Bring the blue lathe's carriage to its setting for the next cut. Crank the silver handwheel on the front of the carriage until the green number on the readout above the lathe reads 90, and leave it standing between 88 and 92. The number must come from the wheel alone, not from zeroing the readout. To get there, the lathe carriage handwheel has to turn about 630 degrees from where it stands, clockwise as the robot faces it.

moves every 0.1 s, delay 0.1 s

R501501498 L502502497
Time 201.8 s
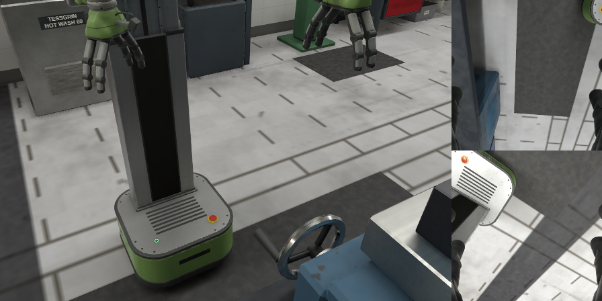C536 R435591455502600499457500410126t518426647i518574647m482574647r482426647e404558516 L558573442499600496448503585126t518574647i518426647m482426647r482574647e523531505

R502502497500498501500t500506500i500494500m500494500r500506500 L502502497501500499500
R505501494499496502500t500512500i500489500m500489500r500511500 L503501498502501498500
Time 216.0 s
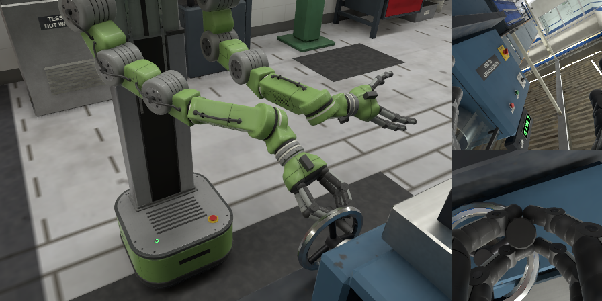C536 R557636386554544428584472547000t519490646i518505644m482512647r482500643e461614473 L615622481592512537474447581126t518574647i518426647m482426647r482574647e517617520

R489465491498500503500
R481472487497500505500t500499501r500488503 L500501498
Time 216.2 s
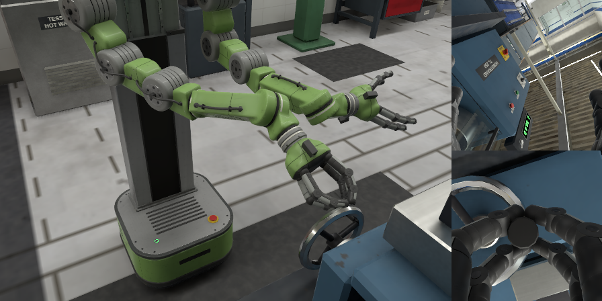C536 R557627386554544428584472547000t519491646i518506645m482511647r482496645e461612472 L615622481592512537474447581126t518574647i518426647m482426647r482574647e517617520

R477479484497500507500t500497502r500485504
R478488485497500507500t500494502r500492502
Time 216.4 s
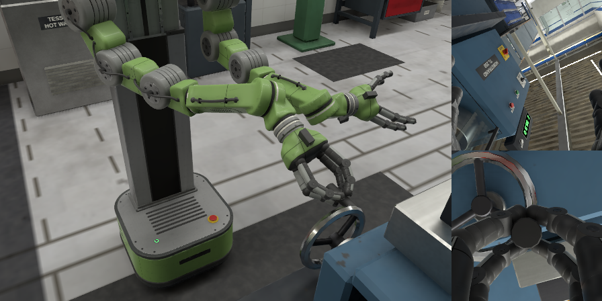C536 R553620384553544427585476547000t518493646i518507645m482510647r482492646e460610472 L615622481592512537474447581126t518574647i518426647m482426647r482574647e517616520

R481496487497500506500r500501500 L500502498
R487502490498501505500t500500499r500506498
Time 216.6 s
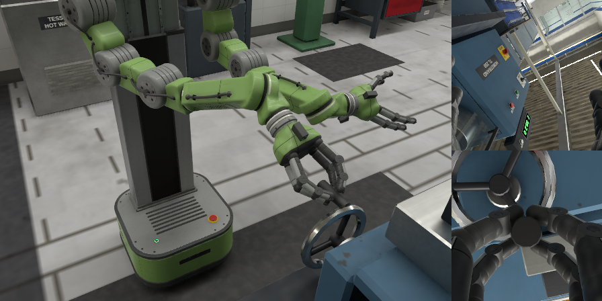C536 R548617381551544426586482548002t518489648i518508645m482510647r482483648e458610470 L615622481592512537474447581126t518574647i518426647m482426647r482574647e517616520

R493505493499501503500t500502499r500506499
Rt500503499r500504499
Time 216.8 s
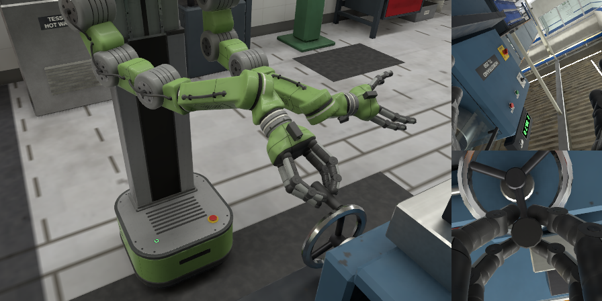C536 R545617380549545425587486548004t518487648i518507645m482510647r482486648e457610470 L615622481592512537474447581126t518574647i518426647m482426647r482574647e517617520

R499503497m500498500
hold
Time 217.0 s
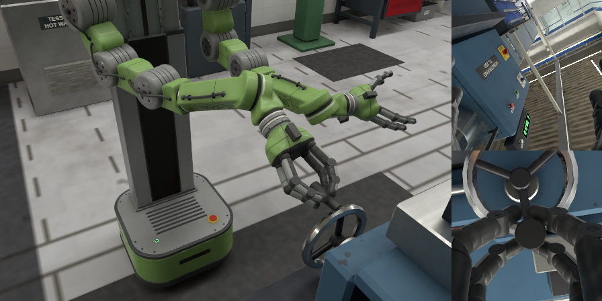C536 R544617379549545425587487548002t518489647i518508645m482511647r482489647e457610470 L615622481592512537474447581126t518574647i518426647m482426647r482574647e517617520

Rm500497500
Rm500496499
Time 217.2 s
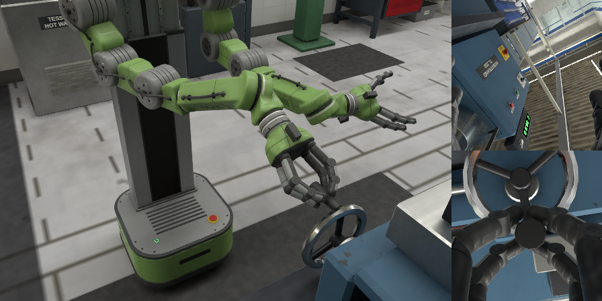C536 R544617379548545425587487548001t518490647i518508645m482510647r482490647e457610470 L615622481592512537474447581126t518574647i518426647m482426647r482574647e517617520

hold
Rm500496498
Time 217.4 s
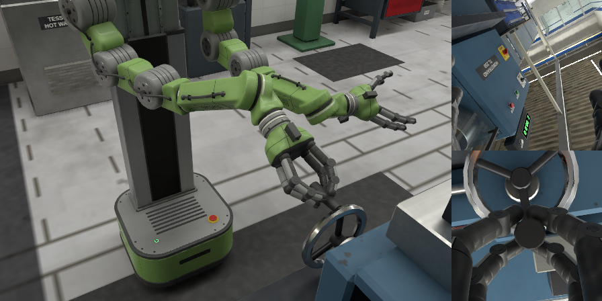C536 R544617379548545425587487548001t518490647i518507645m482509647r482490647e457610470 L615622481592512537474447581126t518574647i518426647m482426647r482574647e517617520

hold
Ri500497499m500501500
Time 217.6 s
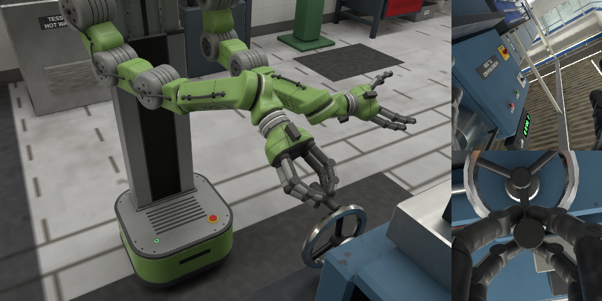C536 R544617379548545425587487548000t518490647i518507645m482509647r482490647e457610470 L615622481592512537474447581126t518574647i518426647m482426647r482574647e517617520

R501504497i500499500m500501500
R503504497i500501500r500499500
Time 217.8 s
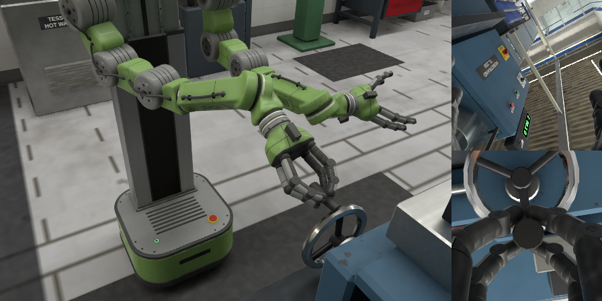C536 R544617379548545425587487548000t518490647i518507645m482509647r482490647e457610470 L615622481592512537474447581126t518574647i518426647m482426647r482574647e517617520

R502504498t500498500i500502500m500501500
R500503500t500497500i500503500m500502500r500497500
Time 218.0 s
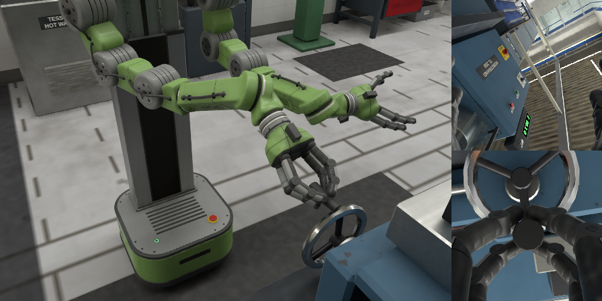C536 R544617379548545425587487548000t518490647i518507645m482510647r482490647e457610470 L615622481592512537474447581126t518574647i518426647m482426647r482574647e517617520

R498503504t500496500i500503500m500503500r500497500
R496503509t500495500i500506500m500506500r500494500 L500502497
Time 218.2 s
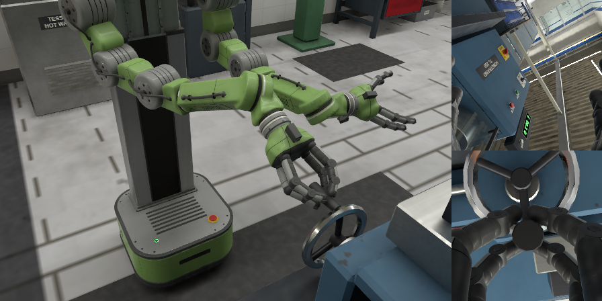C536 R544617379548545425587487548003t518489647i518508645m482511647r482489647e457610470 L615622481592512537474447581126t518574647i518426647m482426647r482574647e517617520

R492502516t500491500i500512501m500513500r500490500
R487502523t500487500i500517501m500515500r500486500
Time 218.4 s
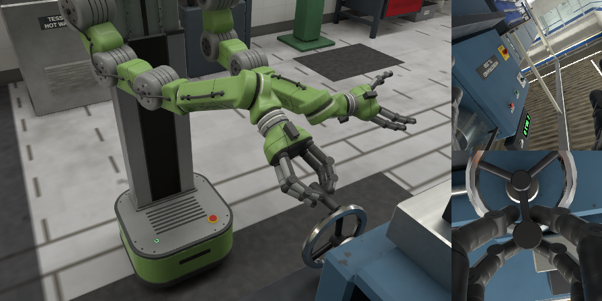C536 R543617381548545425587487548008t518486647i518510645m482513647r482487647e456611472 L615622481592512537474447581126t518574647i518426647m482426647r482574647e517617520

R483498531t500484500i500520501m500517500r500483500
R480494537t500482500i500520501m500517500r500482500
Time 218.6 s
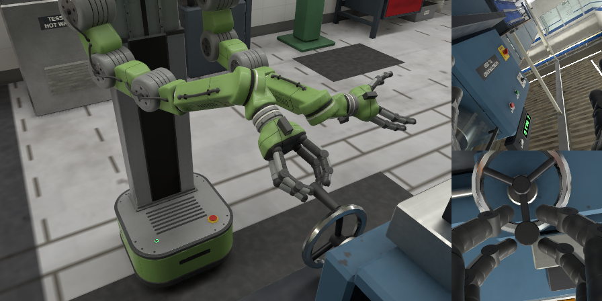C536 R539617388548545425587487548029t518477647i518522646m482524647r482477647e451617478 L615622481592512537474447581126t518574647i518426647m482426647r482574647e517617520

R478492540t500482500i500520501m500518500r500481500
R479492539t500482500i500519500m500519500r500481500
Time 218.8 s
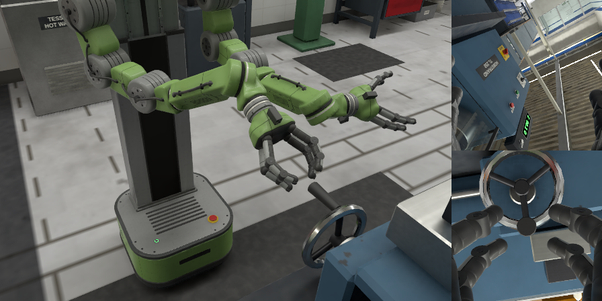C536 R534615397549545425587487548052t518465647i518534647m482534647r482466647e446620483 L615622481592512537474447581126t518574647i518426647m482426647r482574647e517617520

R482493532t500482500i500519500m500519500r500481500 L501502498
R486495524t500482500i500519500m500519500r500481500 L501502498
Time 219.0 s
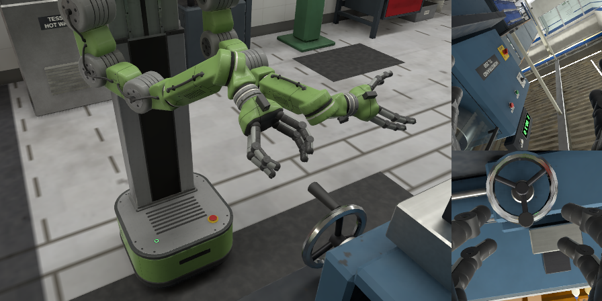C536 R529613406549544425587487548075t518454647i518545647m482545647r482455647e442623488 L615622481592512537474447581126t518574647i518426647m482426647r482574647e517617520

R492498515t500482499i500519499m500519499r500481499
R496500508t500484499i500519499m500518499r500481499
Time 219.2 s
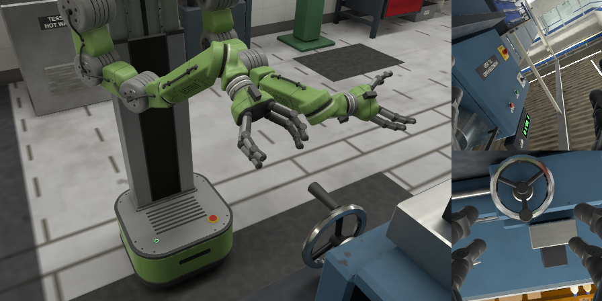C536 R527611411549545425587487548098t518443647i518557647m482557647r482443647e440623490 L615622481592512537474447581126t518574647i518426647m482426647r482574647e517617520

R498501503t500489500i500514499m500514499r500486499
Rt500494501
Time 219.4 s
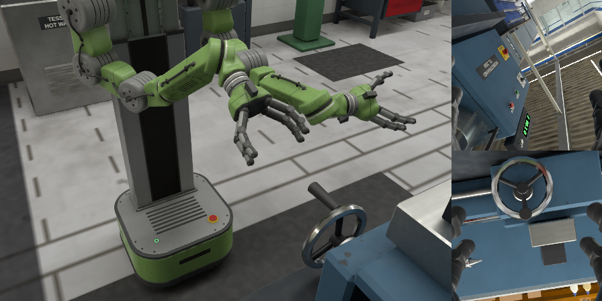C536 R526611412548545425587487548115t519434647i518566647m482565647r482434647e440624490 L615622481592512537474447581126t518574647i518426647m482426647r482574647e517617520

Rt500495500
hold
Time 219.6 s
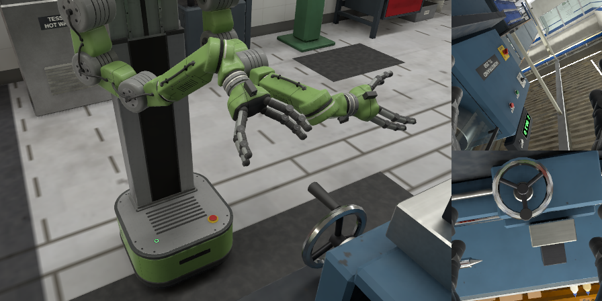C536 R526611413548545425587487548126t519429647i518574646m482573646r482427646e440624491 L615622481592512537474447581126t518574647i518426647m482426647r482574647e517617520

Rt500498499
hold
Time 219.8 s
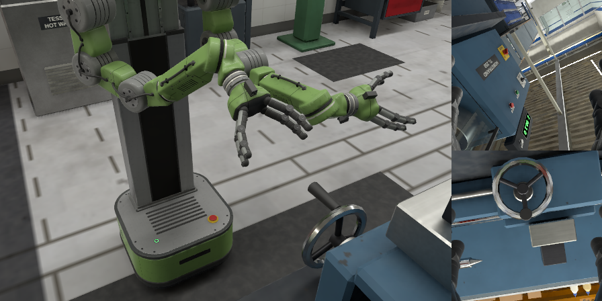C536 R526611413548545425587487548126t519426647i518574646m482574646r482426646e440624491 L615622481592512537474447581126t518574647i518426647m482426647r482574647e517617520

hold
hold
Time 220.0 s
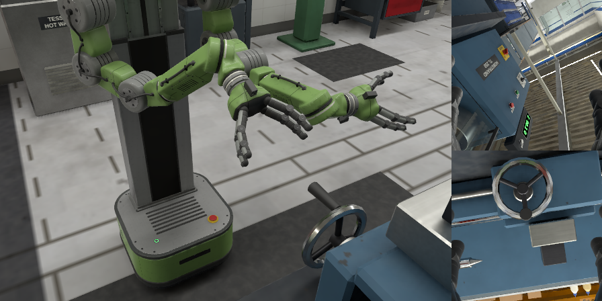C536 R526611413548545425587487548126t519426646i518574646m482574646r482426646e440624491 L615622481592512537474447581126t518574647i518426647m482426647r482574647e517617520

hold
hold
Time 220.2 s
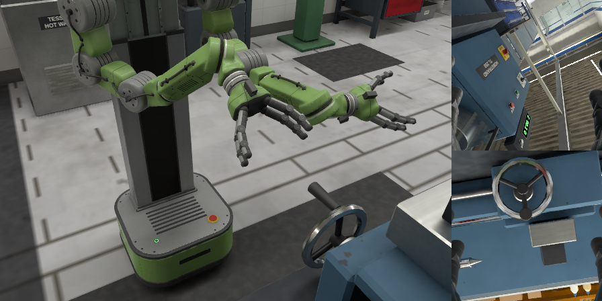C536 R526611413548545425587487548126t519426646i518574646m482574646r482426646e440624491 L615622481592512537474447581126t518574647i518426647m482426647r482574647e517617520

hold
hold
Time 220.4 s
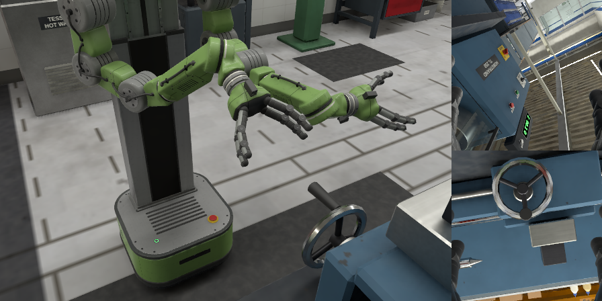C536 R526611413548545425587487548126t519426646i518574646m482574646r482426646e440624491 L615622481592512537474447581126t518574647i518426647m482426647r482574647e517617520

hold
hold
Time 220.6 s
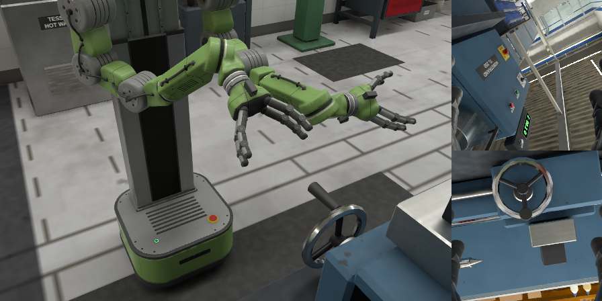C536 R526611413548545425587487548126t519426646i518574646m482574646r482426646e440624491 L615622481592512537474447581126t518574647i518426647m482426647r482574647e517617520

hold
hold
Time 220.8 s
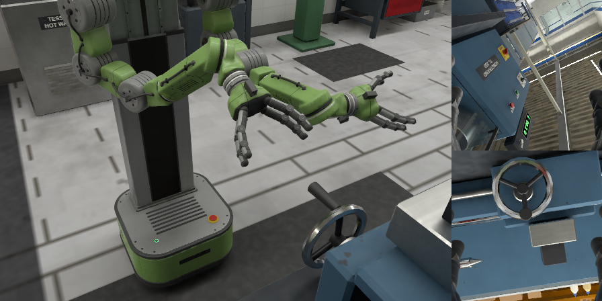C536 R526611413548545425587487548126t519426646i518574646m482574646r482426646e440624491 L615622481592512537474447581126t518574647i518426647m482426647r482574647e517617520

hold
hold
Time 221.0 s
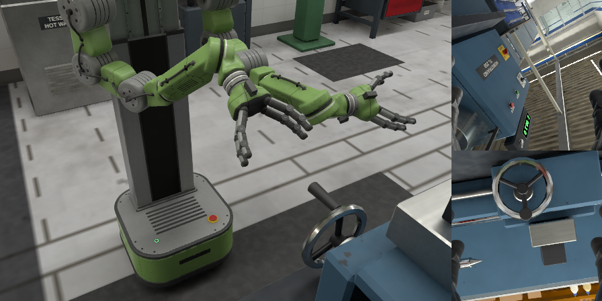C536 R526611413548545425587487548126t519426646i518574646m482574646r482426646e440624491 L615622481592512537474447581126t518574647i518426647m482426647r482574647e517617520

hold
hold
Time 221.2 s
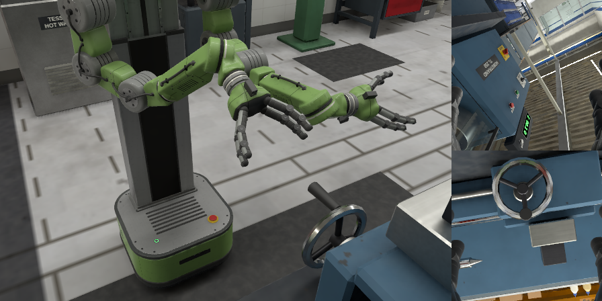C536 R526611413548545425587487548126t519426646i518574646m482574646r482426646e440624491 L615622481592512537474447581126t518574647i518426647m482426647r482574647e517617520

hold
hold
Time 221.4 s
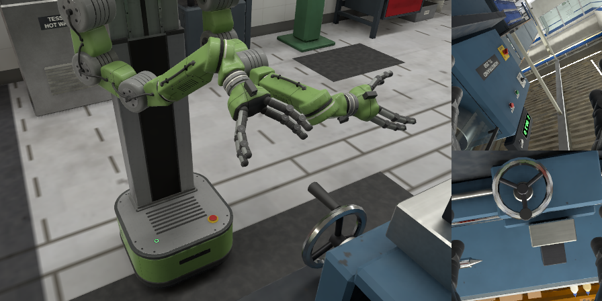C536 R526611413548545425587487548126t519426646i518574646m482574646r482426646e440624491 L615622481592512537474447581126t518574647i518426647m482426647r482574647e517617520

done
